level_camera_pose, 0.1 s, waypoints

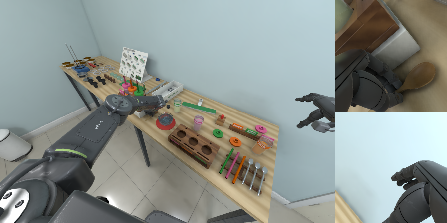R 461 267 282, 17 85 50, 28 -53 80, 81, tips 13 -10 103, 18 89 104, 3 90 105, -11 90 102, -24 88 86. L -123 589 595, 0 100 0, 80 0 -61, 3, tips 12 -29 104, 20 -45 105, 6 -45 105, -9 -35 48, -18 -35 43. Base. Head 19 43. Camera 601, 0 68 73, 100 0 0
R615567321517585550528447580081t500500500i500500500m500500500r500500500l500500500 L469647399500600500580500439003t500500500i500500500m500500500r500500500l500500500 B500500500 E500500

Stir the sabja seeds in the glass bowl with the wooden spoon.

R615567321517585549528448581081 L469648399500600500580500439000t502483493i498507497m499508496r501501501l501502501 B501500500 E499499
